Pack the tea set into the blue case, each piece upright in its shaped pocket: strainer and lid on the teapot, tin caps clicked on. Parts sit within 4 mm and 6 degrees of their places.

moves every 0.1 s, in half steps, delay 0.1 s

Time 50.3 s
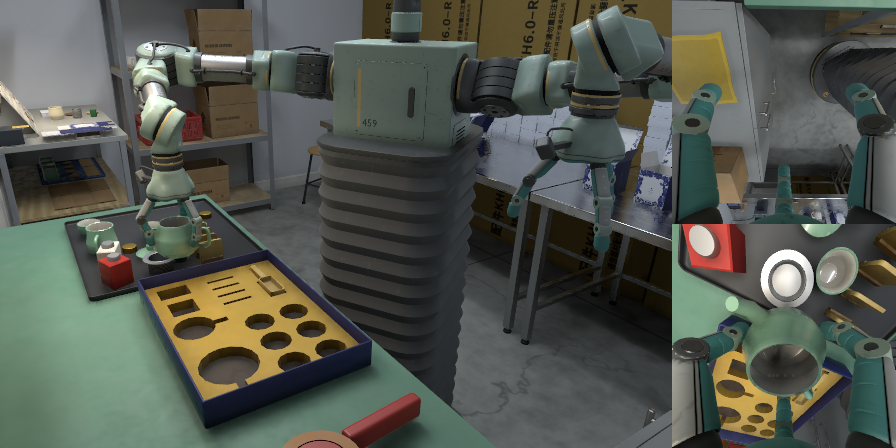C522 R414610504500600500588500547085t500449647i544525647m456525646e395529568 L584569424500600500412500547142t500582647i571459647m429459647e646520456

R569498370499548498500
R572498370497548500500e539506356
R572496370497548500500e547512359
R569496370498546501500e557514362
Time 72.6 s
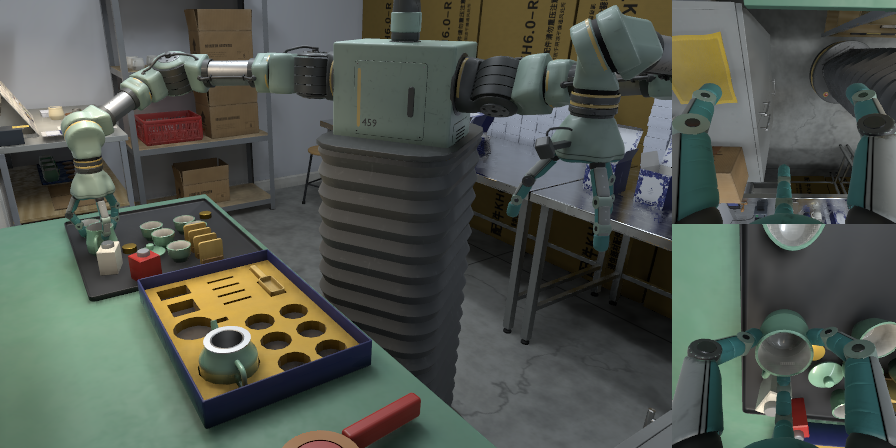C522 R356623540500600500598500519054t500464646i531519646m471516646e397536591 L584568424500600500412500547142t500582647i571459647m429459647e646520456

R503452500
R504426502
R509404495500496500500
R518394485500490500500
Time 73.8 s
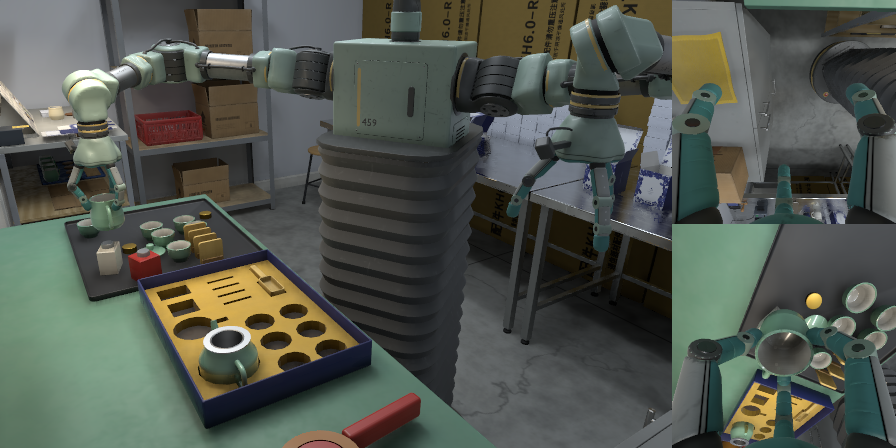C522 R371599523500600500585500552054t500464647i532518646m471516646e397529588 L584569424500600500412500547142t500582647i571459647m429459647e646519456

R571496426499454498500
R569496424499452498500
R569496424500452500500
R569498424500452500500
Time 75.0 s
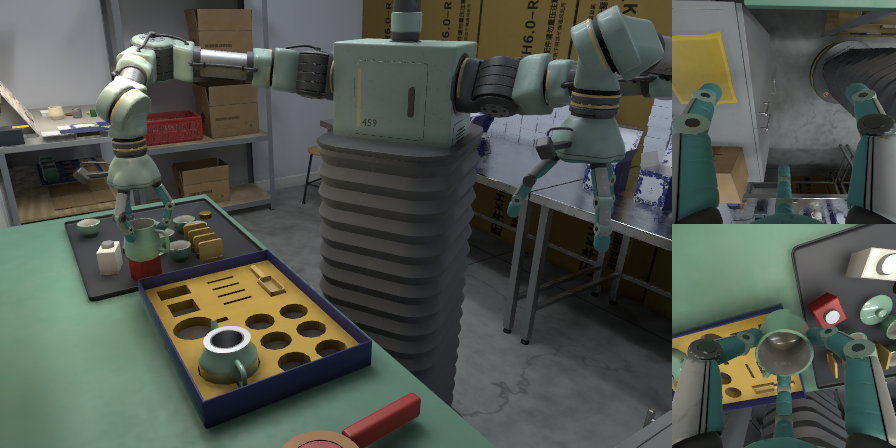C522 R404599485500600500521500598054t500464647i532518646m472516646e397524553 L584569424500600500412500547142t500582647i571459647m429459647e646520456

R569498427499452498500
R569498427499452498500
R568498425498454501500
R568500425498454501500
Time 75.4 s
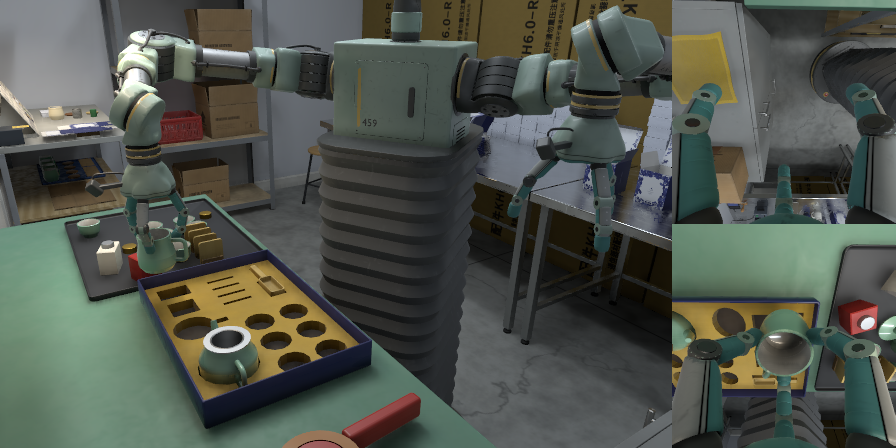C522 R415599472500600500494500600054t500464647i532518646m472516646e401522539 L584569424500600500412500547142t500582647i571459647m429459647e646520456

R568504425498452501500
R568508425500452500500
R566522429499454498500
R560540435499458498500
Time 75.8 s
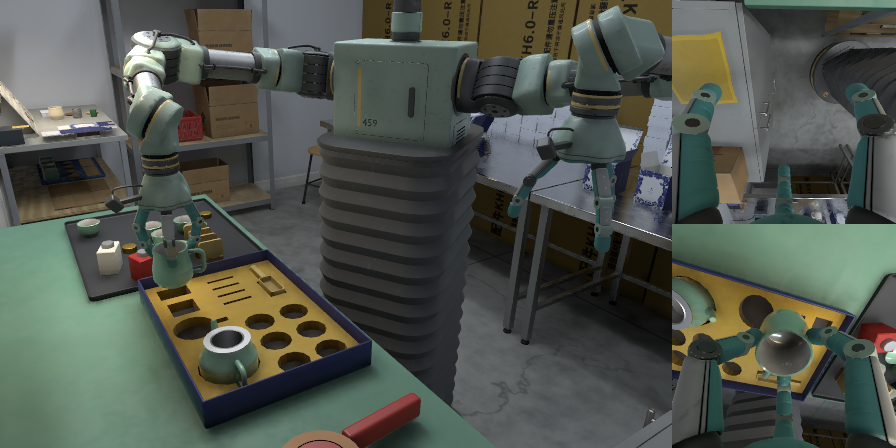C522 R426600459500600500467500595054t500464647i532518646m472516646e408522525 L584569424500600500412500547142t500582647i571459647m429459647e646520456

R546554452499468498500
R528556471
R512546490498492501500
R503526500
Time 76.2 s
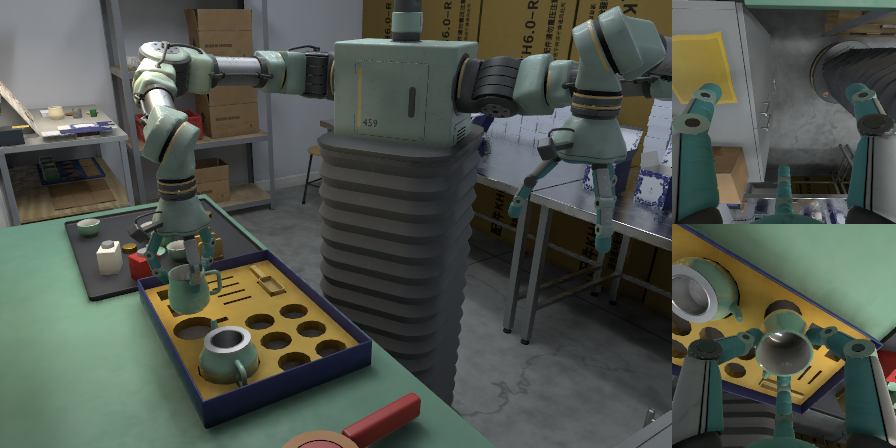C522 R435608450501600501450500586054t500464647i532518646m472516646e414527515 L584569424500600500412500547142t500582647i571459647m429459647e646520456

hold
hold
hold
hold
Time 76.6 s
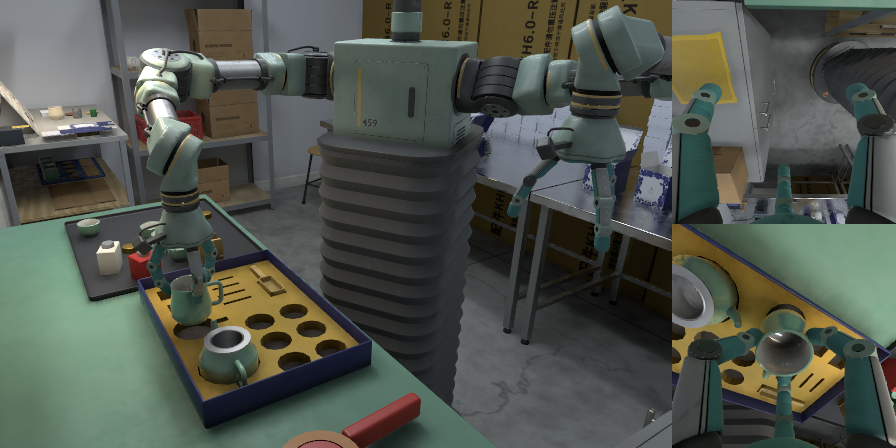C522 R435611450500600500448500586054t500464647i532518646m472516646e415529514 L584569424500600500412500547142t500582647i571459647m429459647e646520456

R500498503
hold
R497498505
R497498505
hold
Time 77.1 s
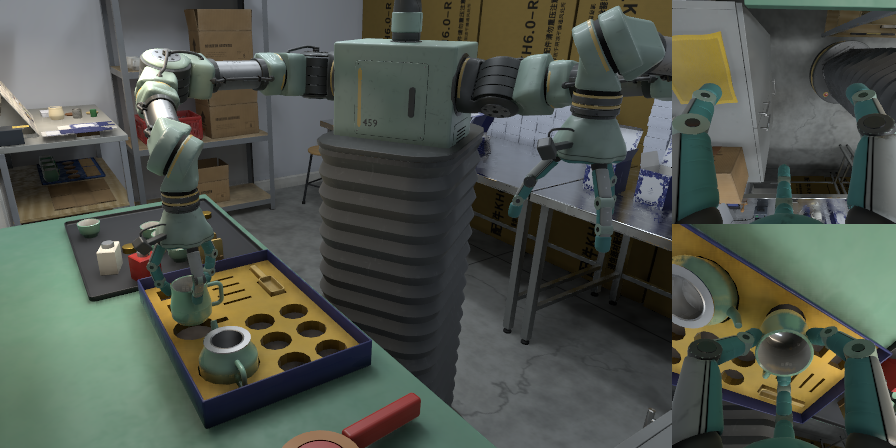C522 R435612449500600500449500586054t500464647i532518646m472516646e415530514 L584569424500600500412500547142t500582647i571459647m429459647e646520456

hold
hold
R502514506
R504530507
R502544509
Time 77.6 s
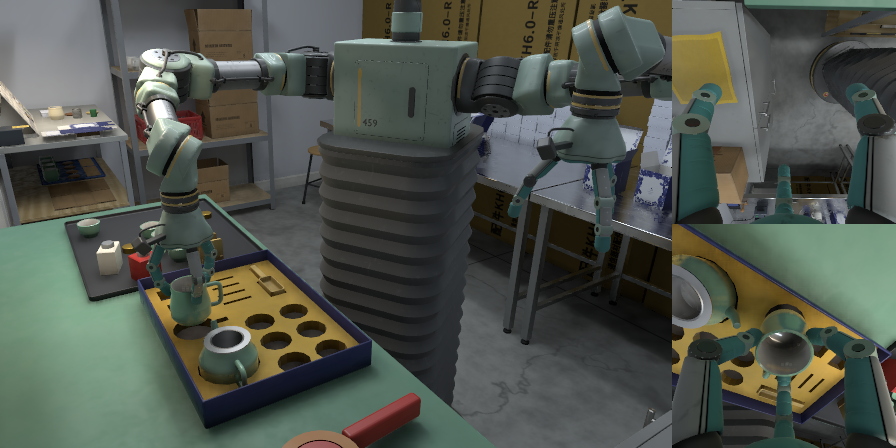C522 R435612450500600500449500586054t500464647i532518646m472516646e415530514 L584569424500600500412500547142t500582647i571459647m429459647e646520456

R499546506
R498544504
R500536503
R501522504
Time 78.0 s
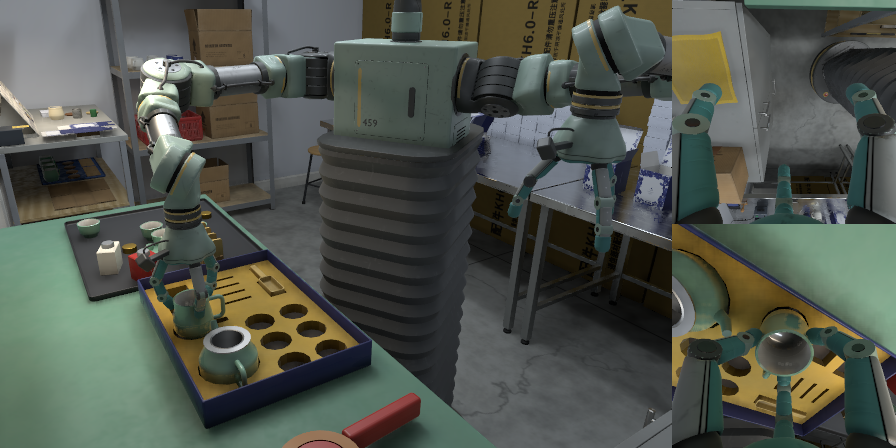C522 R435620450500600500449500586054t500464647i532518646m472516646e415535513 L584569424500600500412500547142t500582647i571459647m429459647e646520456

hold
Rt500514496i484488495m514491495
hold
hold
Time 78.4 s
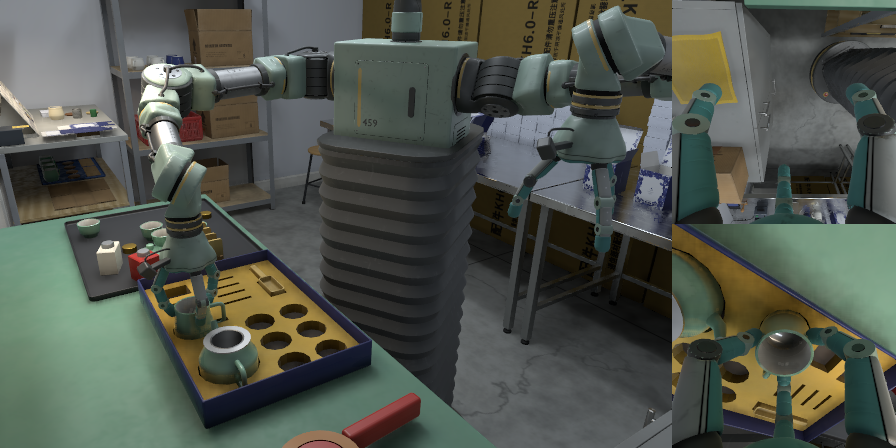C522 R435623450500600500449500586054t500464646i532518647m472516646e415537513 L584569424500600500412500547142t500582647i571459647m429459647e646520456

R500500503t500511497i488491496m511493496
Rt500504499i496497499m504498499
Rt500499500i501500500m499500500
Rt500498500i502501500m498501500
Rt500497500i502501500m497501500
Rt500496500i503502500m496502500
Rt500495500i504502500m494503500
Ri503502500
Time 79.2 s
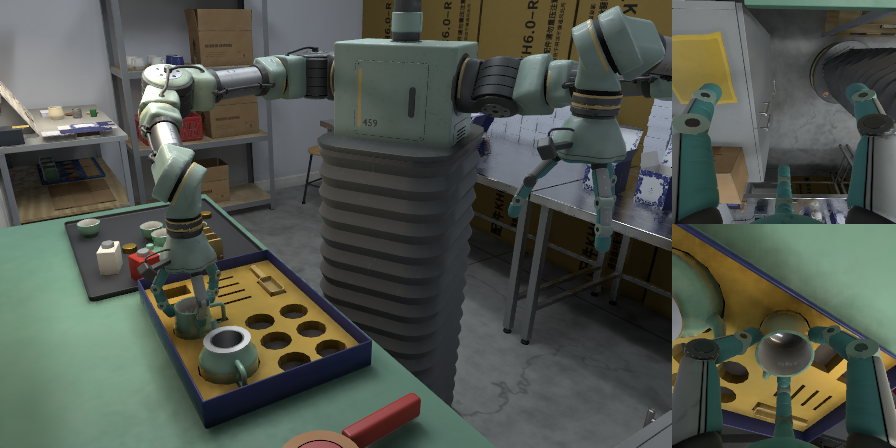C522 R435623450500600500449500586061t500461647i535520647m468518646e415537513 L584569424500600500412500547142t500582647i571459647m429459647e646520456

Rt500498500i501501500
hold
R498492504m499501501
R498470507
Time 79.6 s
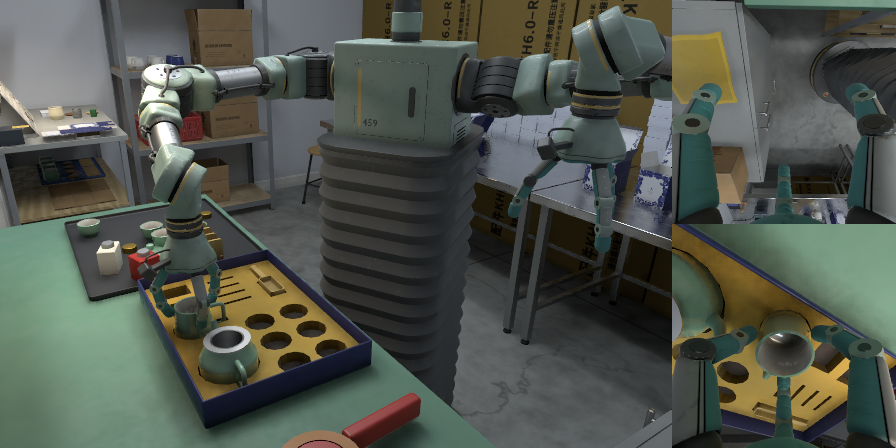C522 R435623450500600500449500586068t500457646i537522647m464520646e415537513 L584569424500600500412500547142t500582647i571459647m429459647e646520456

R493446516
R479432546
R464436582500502500500
R451454611502504499500
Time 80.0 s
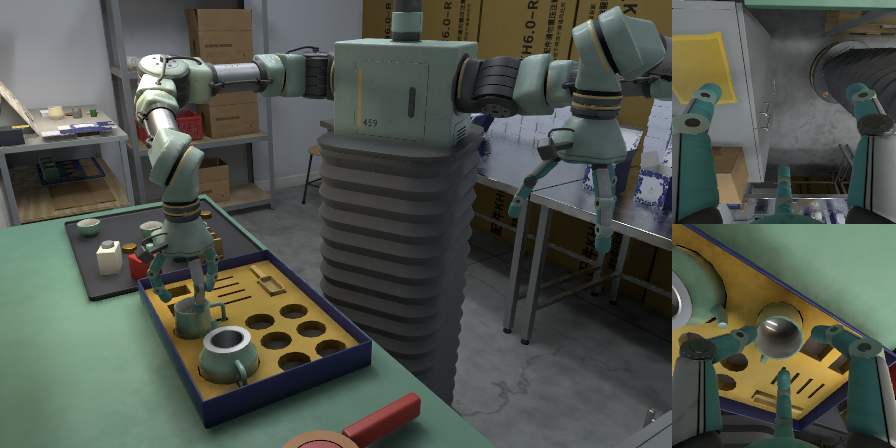C522 R434615454500600500448500586069t500457646i537522647m463521647e413533516 L584569424500600500412500547142t500582647i571459647m429459647e646520456

R444472627502506499500
R441486632502506499500
R442494634500506500500
R442500634
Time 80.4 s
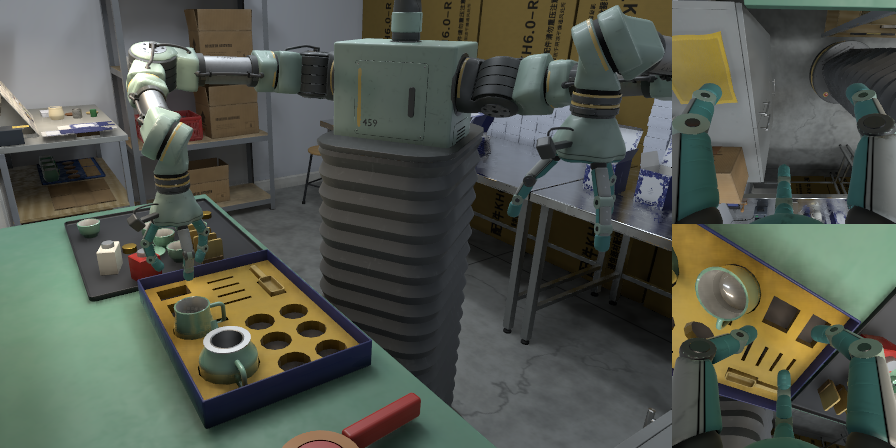C522 R424611474500600500451500587069t500457646i537522647m463521647e403528534 L584569424500600500412500547142t500582647i571459647m429459647e646520456

R442502634500504500500
R442502634502504499500
R442502634502506499500
R444502633
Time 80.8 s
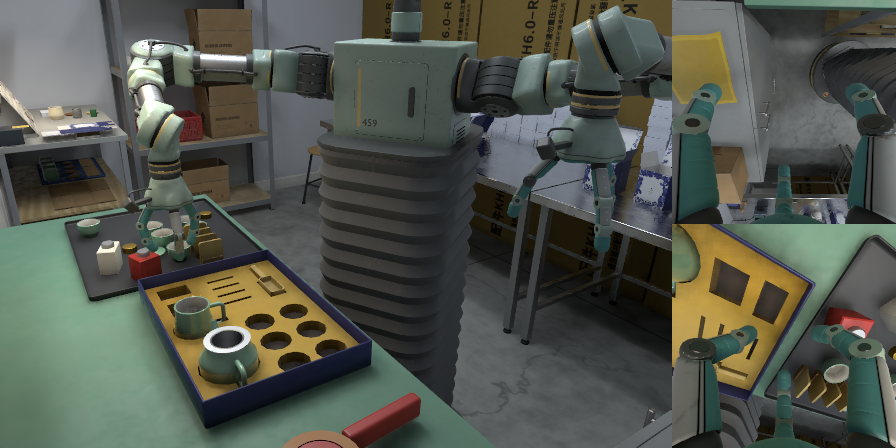C522 R415611495500600499453501588069t500457646i537522647m463521647e396528556 L584569424500600500412500547142t500582647i571459647m429459647e646520456

R444502633500506500500
R444502633
R445504634500504500500
R444506633501504502500
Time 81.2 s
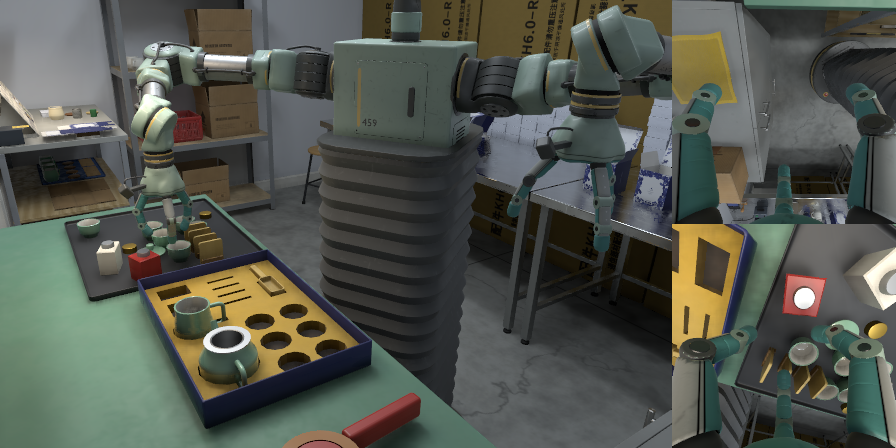C522 R405612517500600499456501590069t500457646i537522647m463521647e395530580 L584569424500600500412500547142t500582647i571459647m429459647e646520456

R444508633503506500500
R446514628
R449520620502506499500
R460526593
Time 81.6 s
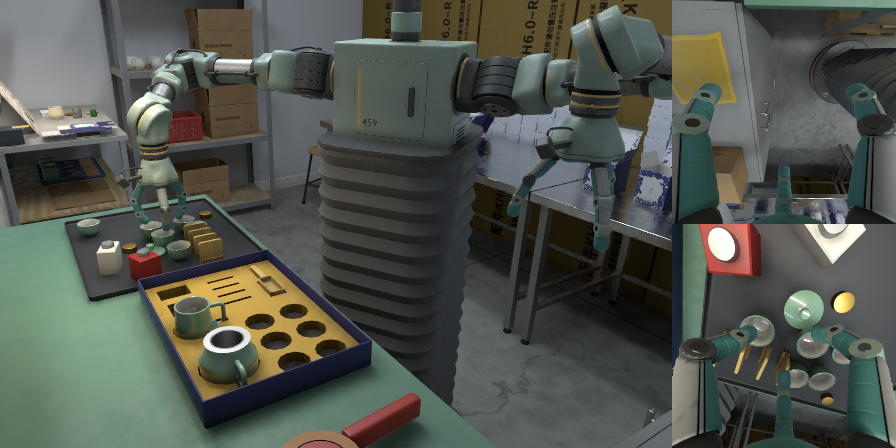C522 R396614538500600500458500591069t500457646i537522647m463521647e401536603 L584568424500600500412500547142t500582647i571459647m429459647e646520456

R474528566
R485522536
R496512517
hold
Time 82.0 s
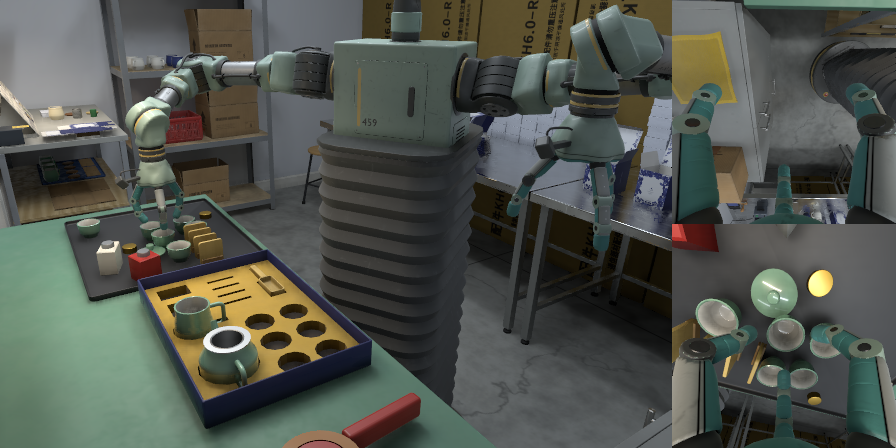C522 R391618548501600500459500591069t500457646i537522647m463521647e406539614 L584568424500600500412500547142t500582647i571459647m429459647e646520456

hold
hold
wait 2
R503496500
hold
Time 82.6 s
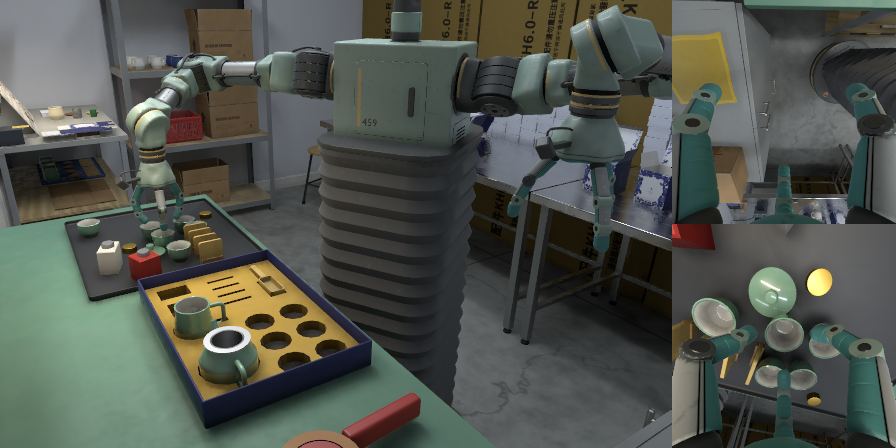C522 R391619549501600500460500591069t500457646i537522647m463521647e406539614 L584568424500600500412500547142t500582647i571459647m429459647e646520456

hold
R500500500t500502500i497498500m504498499
R498508501t500506499i492495498m508495498
R500526503t500503499i497498499m504498499
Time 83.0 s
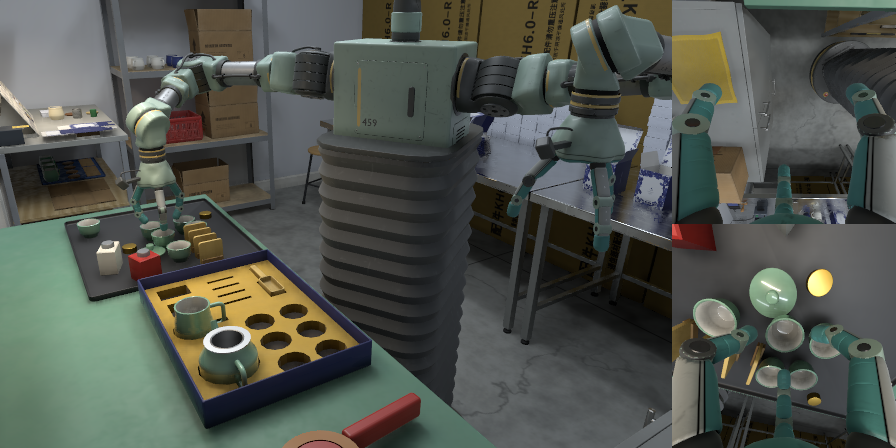C522 R391619548501600500460500591067t500458647i536521647m465520647e406539614 L584569424500600500412500547142t500582647i571459647m429459647e646520456

R500540503t500499500i501500500m498501500
R503548503
R501544502t500498501
R501528502
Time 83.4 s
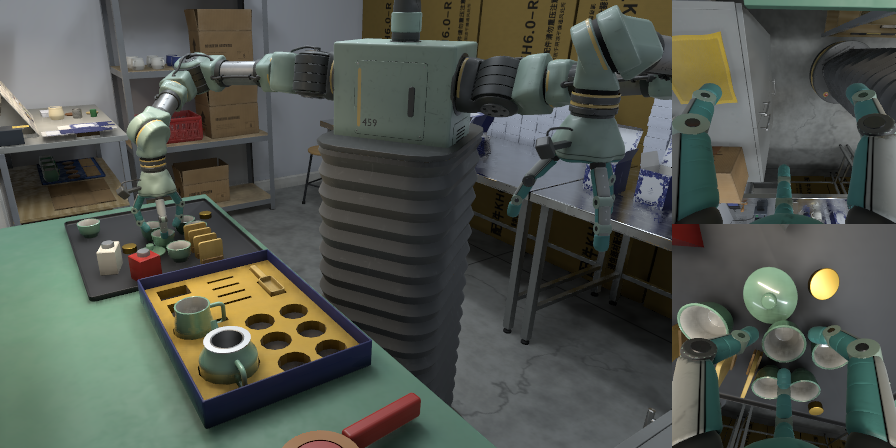C522 R391625548501600500459500591064t500459646i535520646m465520646e405539612 L584569424500600500412500547142t500582647i571459647m429459647e646520456

R501514502498500501500
hold
hold
hold
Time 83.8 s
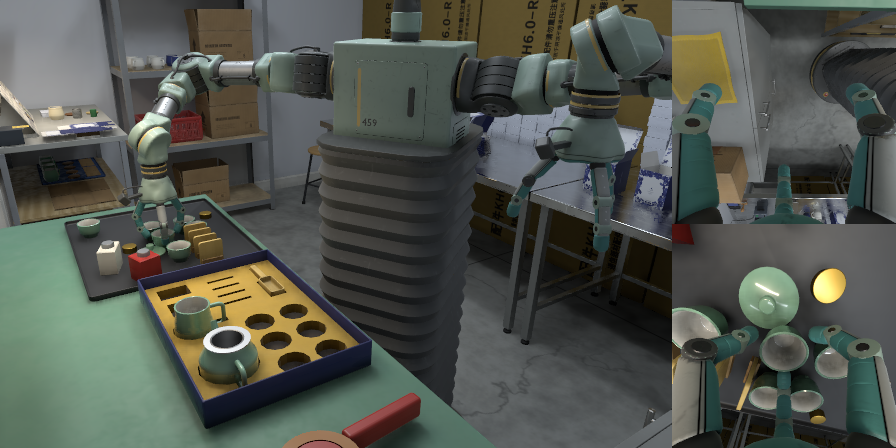C522 R391629548500600500460500591066t500459647i535520646m464520646e404539611 L584569424500600500412500547142t500582647i571459647m429459647e646520456

hold
Rt500505500i496498500m504498500
hold
Rt500505500i496498500
Rt500505500i496498500m504498500
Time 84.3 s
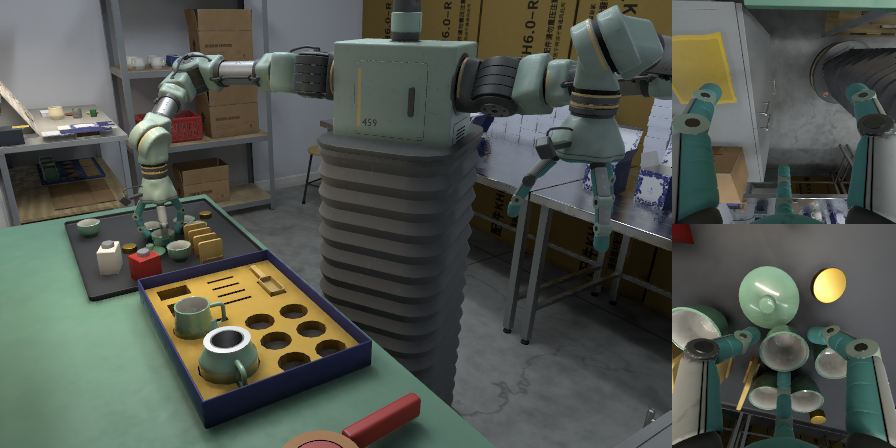C522 R391629548500600500460500591060t500462647i533519646m467519646e404539611 L584569424500600500412500547142t500582647i571459647m429459647e646520456

Rt500505500i496498500m504498500
Rt500505500i496498500
Rt500505500i496498500m503498500
Rt500501500i499500500m500499500
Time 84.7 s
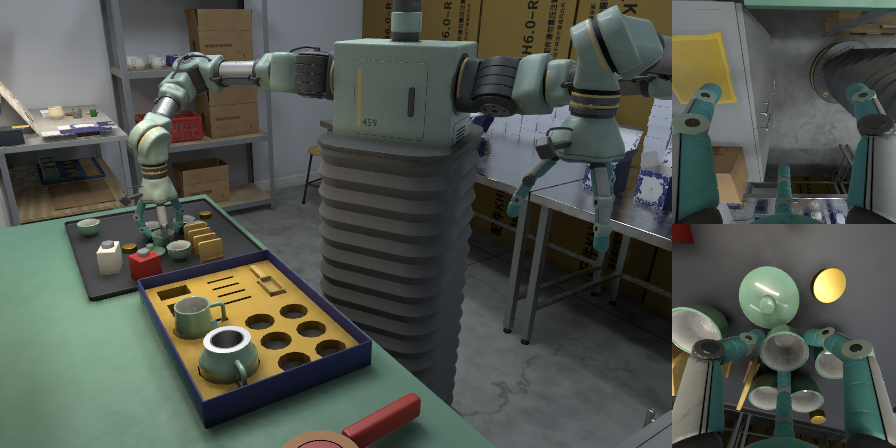C522 R391629548500600500460500591050t500468647i529517647m470517646e404539611 L584569424500600500412500547142t500582647i571459647m429459647e646520456

Rt500505498i494497498m506497498
Rt500509497i489493496m511494497
Rt500512496i486491495m514492495
hold
R501490502
R501476502
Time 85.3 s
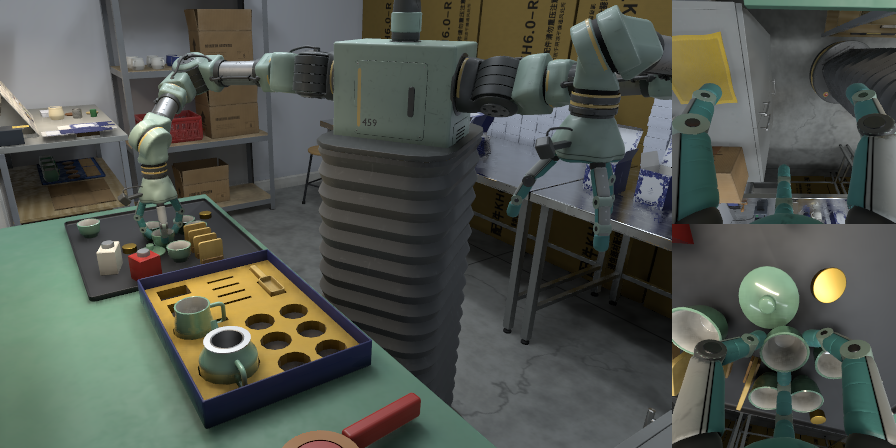C522 R391629548500600500460500591047t500470646i528516646m472516646e404539611 L584568424500600500412500547142t500582647i571459647m429459647e646520456

R503452500
R504424499
R520412483500506500500
R545416454500512500500
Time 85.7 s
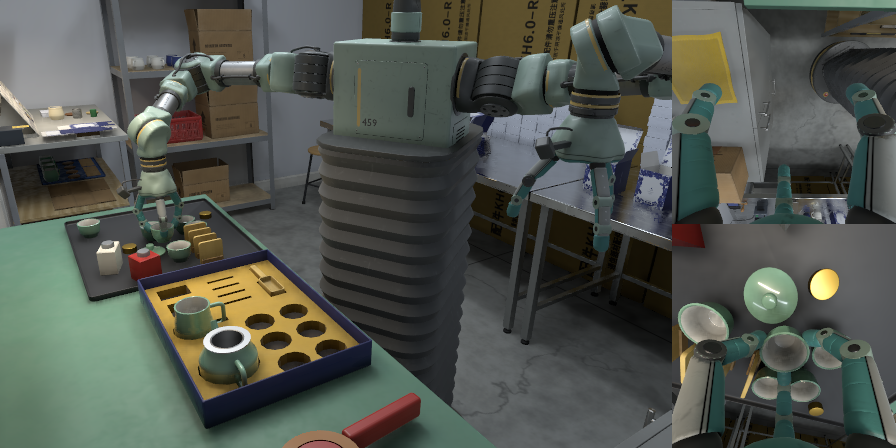C522 R391623548500600500460500591047t500470646i528516646m472516646e405539613 L584569424500600500412500547142t500582647i571459647m429459647e646520456

R571434426500520500500
R587458407501524502500
R595476398502526499500
R599490397502528499500
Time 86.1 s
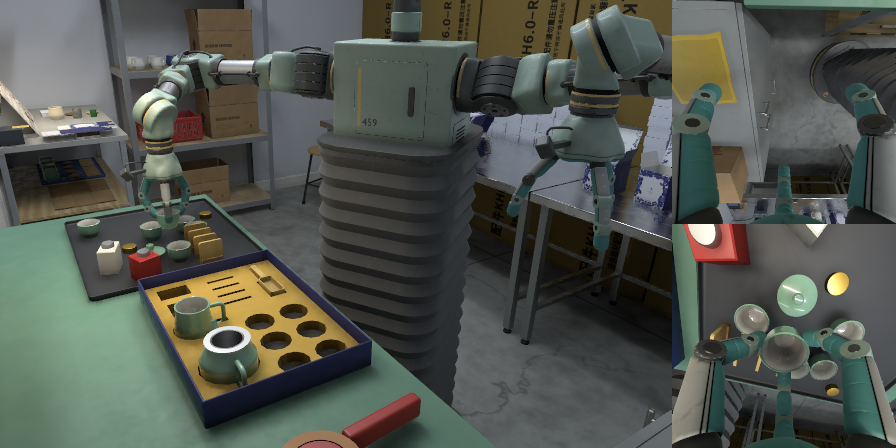C522 R400611538500600499468500595047t500470646i528516646m472516646e402537607 L584568425500600500412500547142t500582647i571459647m429459647e646519456

R602498397500528500500
R602500397500528500500
R602502397499528498500
R600502396499528498500
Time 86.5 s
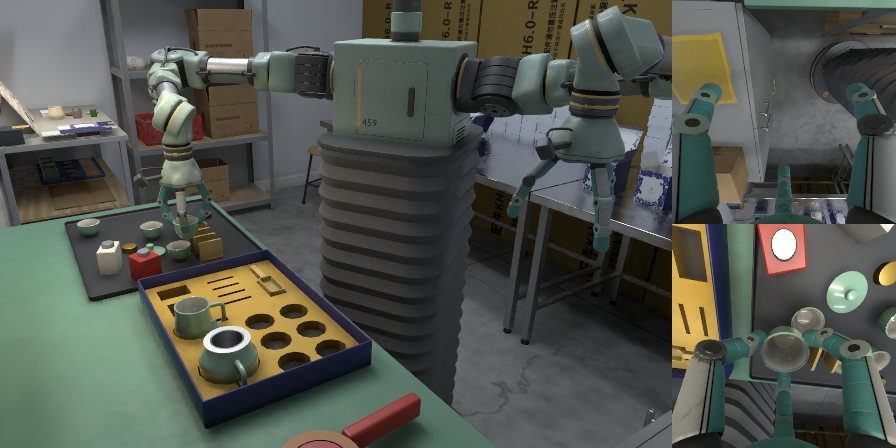C522 R416611521500600501483499599047t500470646i528516646m472516646e396533586 L584569424500600500412500547142t500582647i571459647m429459647e646520456

R600502396499528498500
R600502396497530500500
R600500396497530500500i486493495
R602502397499530498500e532512348
